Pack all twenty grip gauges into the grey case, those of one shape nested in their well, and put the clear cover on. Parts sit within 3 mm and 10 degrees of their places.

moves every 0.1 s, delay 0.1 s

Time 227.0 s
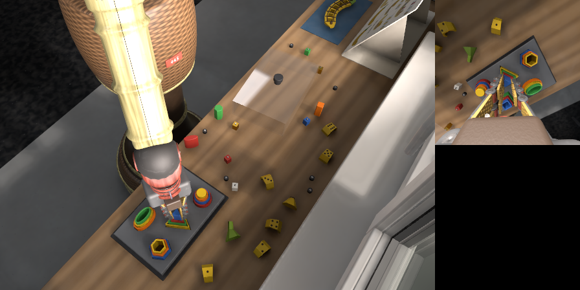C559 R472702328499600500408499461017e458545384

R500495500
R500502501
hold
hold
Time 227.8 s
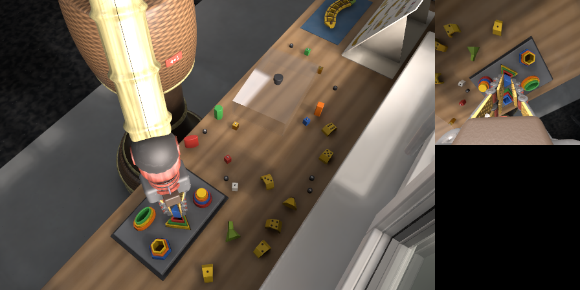C559 R471699328499600501408499461017e457543385

hold
hold
R500500501499499500500
R500502502498499500500
R500505502
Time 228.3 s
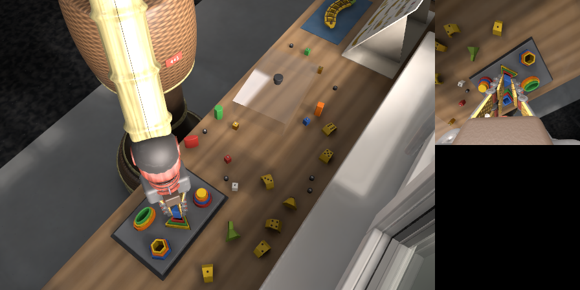C559 R472699328499600500408499460017e457543385

R500506501
R500510501
R500514501
R500517502499500500500
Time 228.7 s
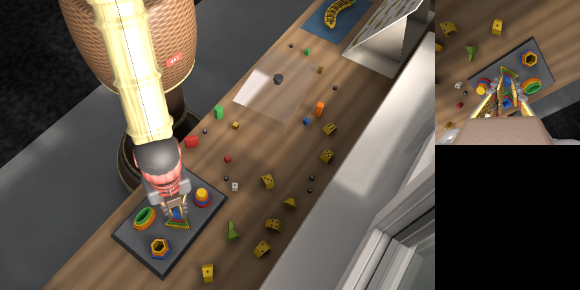C559 R471703328499600500408499460017e458545384

R500516502
R500512502
R500506501
hold
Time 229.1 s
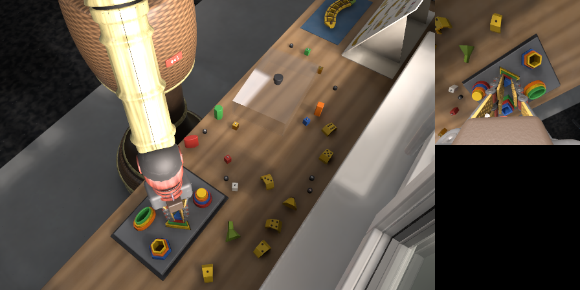C559 R472710328499600499408498460017e458550382

hold
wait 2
R500499502500500500511
hold
hold
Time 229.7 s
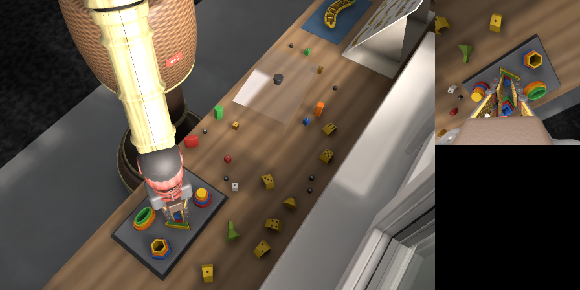C559 R472710328499600499408499460017e458551381

hold
hold
R500499501
hold
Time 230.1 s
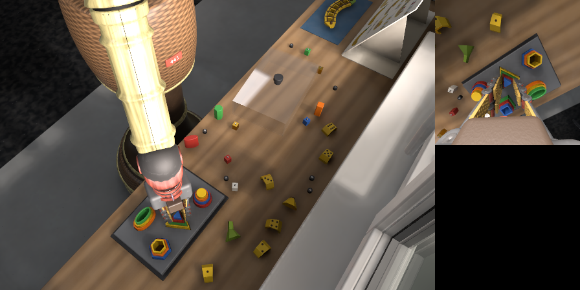C559 R471710328499600499408499460028e458551381

hold
R500494503
R501485505501499499500
R504478513
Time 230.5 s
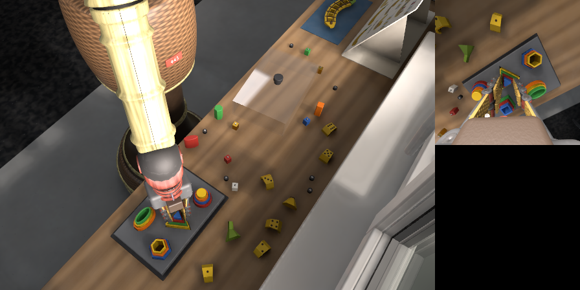C559 R472709328499600499408499460028e458551382

R508475527501497499500
R512477542501496500504
R514480549500495500500
R516484553500495500500
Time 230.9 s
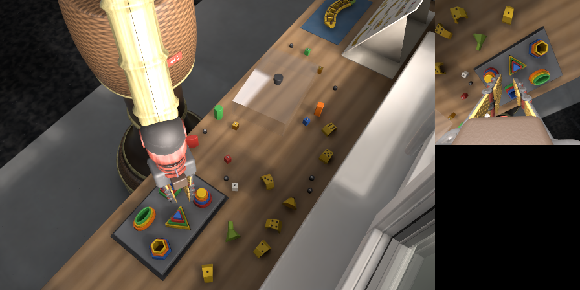C559 R475700340500600500410500456028e460541388

R516489554501495500500
R516491554501495500500
R516493555501494500500
R516495556501494500500
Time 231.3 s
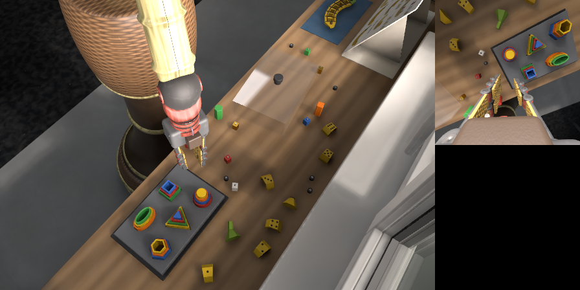C559 R482696362500600499413499450032e465531399

R516496555501494500500
R516498555501495499500
R516500555500495499500
R515503555501495500500
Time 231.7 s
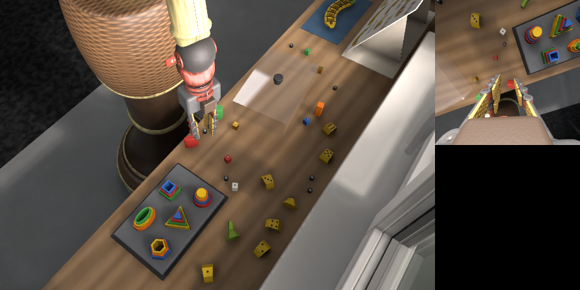C559 R489695385500600499418500443032e471526410

R516505555501494500500
R515509553501495499500
R514512549501495499500
R511515540501496500500
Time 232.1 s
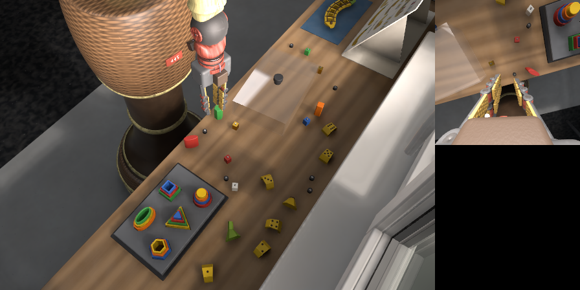C559 R495698407500600499422500437032e481526420

R508517527500497500500
R503517514
R500515504
R500511500
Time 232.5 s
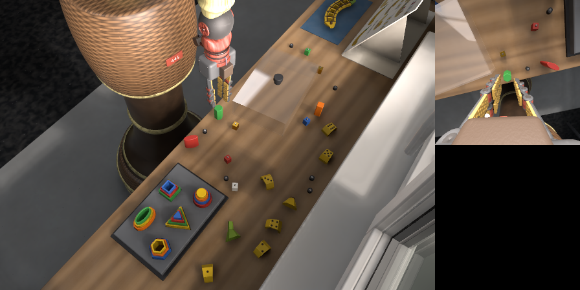C559 R498706417500600499425499434032e491532422

R500507499
R499503500
hold
hold
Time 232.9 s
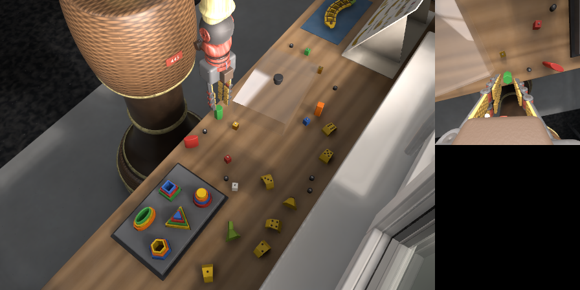C559 R498709417500600500425500434032e492536422

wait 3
R498499500
R497499499
hold
R498499500
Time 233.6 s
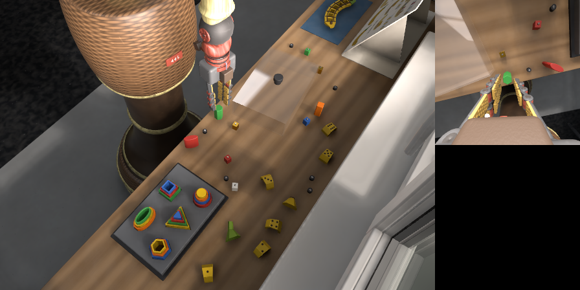C559 R498709417500600500425500434032e492536422

hold
R499499501
Re511500488
hold
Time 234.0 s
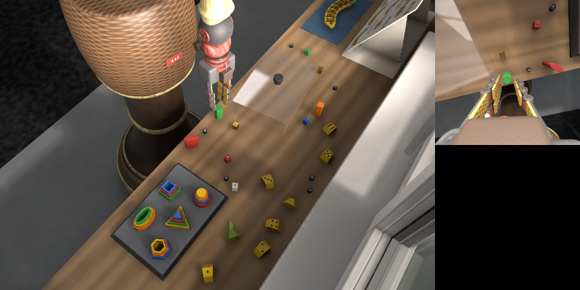C559 R498709417500600500425500434032e492536422

hold
hold
hold
R499503501500499500500
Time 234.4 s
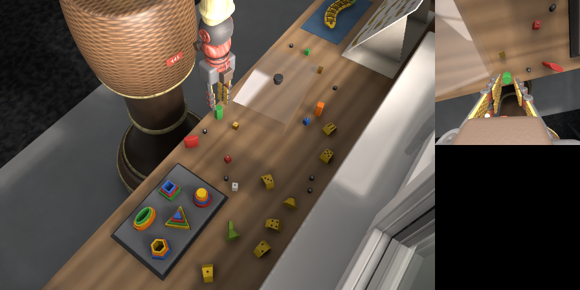C559 R498709417500600500425500434032e493536420

R500508500500498500500
R500512500
R500511500
R499508500
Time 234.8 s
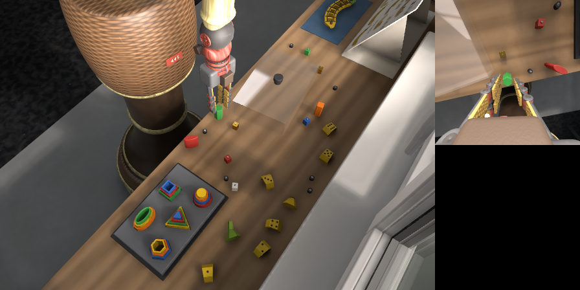C559 R498713417500600500426500433032e495539419

R498504500
hold
R499499500
hold
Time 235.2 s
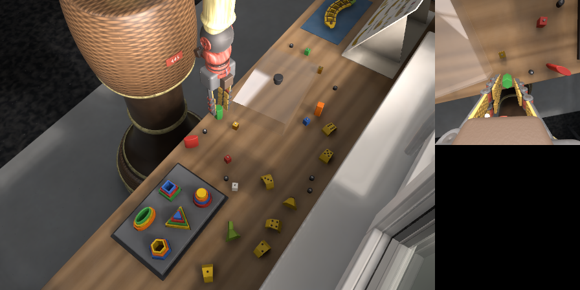C559 R498715417500600500426500433032e496542418

R499499500500500500468
hold
hold
Re504500494
Re504500494
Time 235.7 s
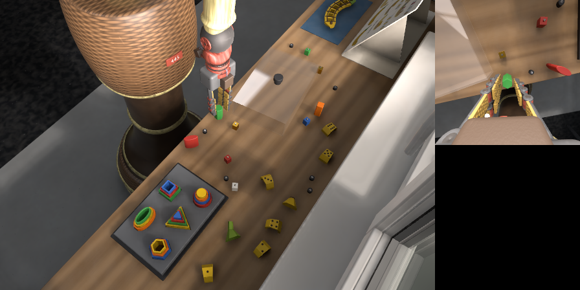C559 R498715417500600500426499433032e496542418

hold
hold
hold
hold
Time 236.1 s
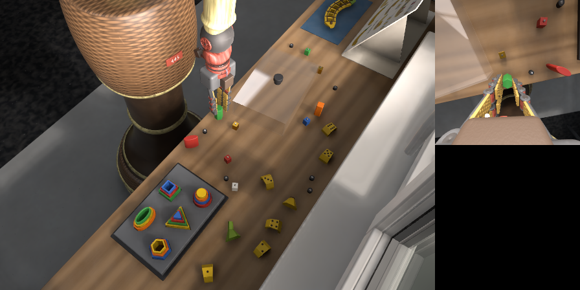C559 R498715417500600500426500433023e497542418

hold
R499494501
R499485501
R499475499
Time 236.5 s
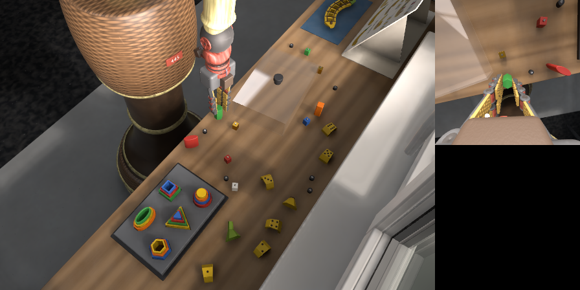C559 R498715417500600500426500433023e497541418

R498470496
R495470487501501500500
R490474475501502500500
R486479462500503500500
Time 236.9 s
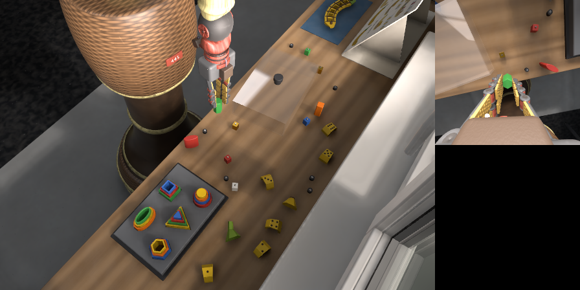C559 R497704415500600500426500433023e491531421

R483482454500504500500
R481485450500505500500
R481486449500505500500
R480488449500505500500
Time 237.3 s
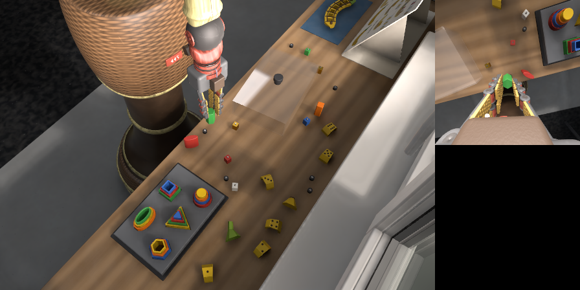C559 R492696397500600500422500437023e479525413

R480488448499505501500
R480490448499505501500
R481491447499505501500
R481493447499504500500
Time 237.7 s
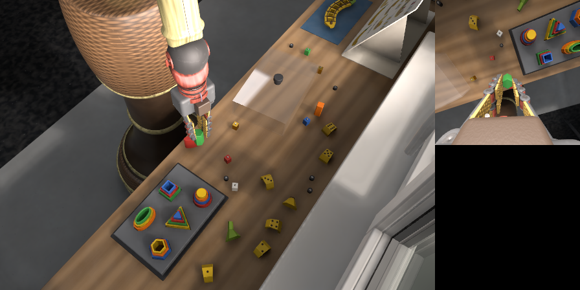C559 R484692376500600501418501443023e468524405

R481494447499504500500
R481495448499505501500
R481495449499505501500
R481496448499505500500
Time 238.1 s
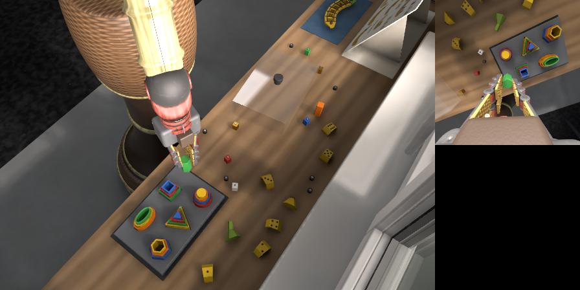C559 R476690354500600501414501448023e461526397

R481497449499505500500
R482499449499505501500
R482500449499505501500
R482503450499504500500
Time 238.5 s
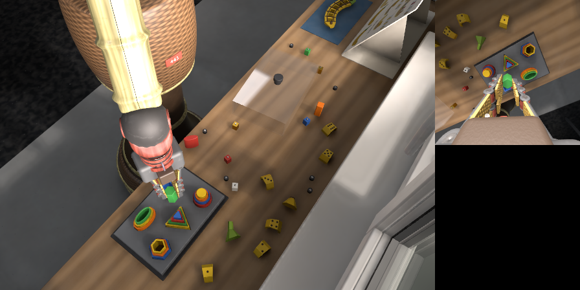C559 R469689333500600501411501455023e455532389

R483505453499504500500
R486508462499504500500
R491511474
R495513486
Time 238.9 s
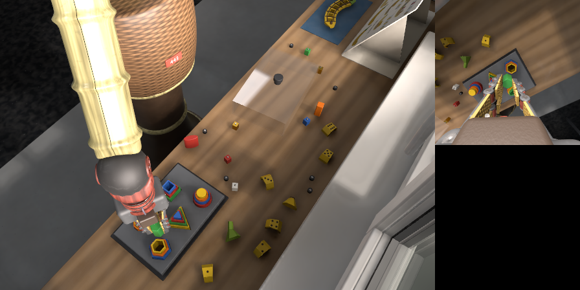C559 R462692313500600501408501460023e450542380

R498513496
R500510500
R500507502
R500503502
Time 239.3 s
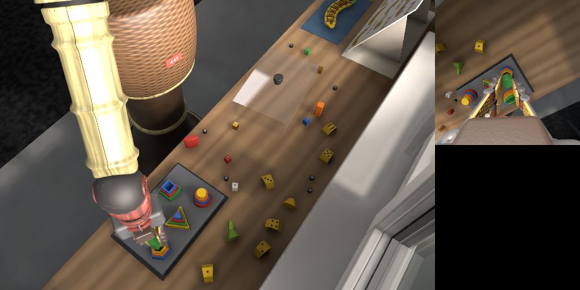C559 R460698309500600500408500460023e450548376

R500500502500501500500
hold
hold
hold
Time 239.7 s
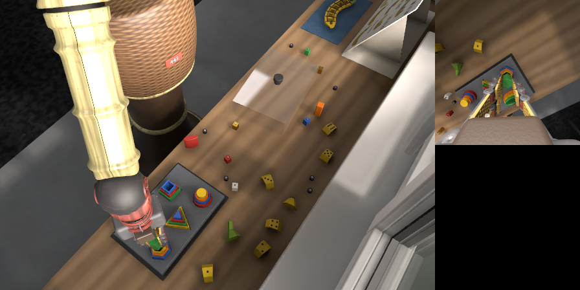C559 R460699309500600500408500461023e450549376

hold
R501497502
R502497502
hold
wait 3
